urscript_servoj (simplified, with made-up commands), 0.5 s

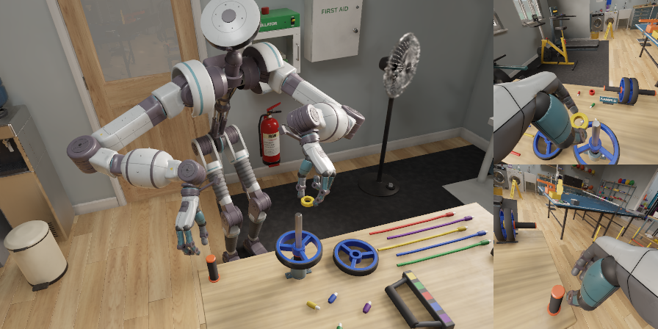R joints 25 76 -13 131 24 -84 112, 595 -479 916, 32 6 -94, 48 -87 11, 34, tips 21 31 153, 30 85 154, 6 85 154. L joints 93 15 -59 100 35 -89 84, 790 -157 1081, 8 -40 -91, -98 -18 -1, 22, tips 23 -25 153, 23 -81 155, 9 -54 84. Torso joints 449. Base. Camera 1427 -756 1774, -72 43 -54, 55 83 -8
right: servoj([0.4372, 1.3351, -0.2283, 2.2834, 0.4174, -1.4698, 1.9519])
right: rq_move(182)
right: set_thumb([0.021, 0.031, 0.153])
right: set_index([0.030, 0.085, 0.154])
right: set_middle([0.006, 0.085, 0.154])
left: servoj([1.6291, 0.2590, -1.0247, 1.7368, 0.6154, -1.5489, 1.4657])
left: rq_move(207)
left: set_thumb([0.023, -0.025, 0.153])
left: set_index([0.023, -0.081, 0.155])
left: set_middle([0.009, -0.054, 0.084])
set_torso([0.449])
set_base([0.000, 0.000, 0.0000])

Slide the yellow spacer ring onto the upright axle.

right: servoj([0.4383, 1.3344, -0.2291, 2.2835, 0.4168, -1.4708, 1.9514])
right: rq_move(145)
right: set_thumb([0.021, 0.022, 0.153])
right: set_index([0.030, 0.094, 0.154])
right: set_middle([0.005, 0.094, 0.154])
left: servoj([1.6376, 0.1947, -1.0384, 1.6855, 0.5878, -1.5509, 1.4769])
left: rq_move(239)
left: set_thumb([0.023, -0.029, 0.153])
left: set_index([0.023, -0.077, 0.154])
left: set_middle([0.009, -0.054, 0.085])
set_base([0.000, 0.000, -0.0002])
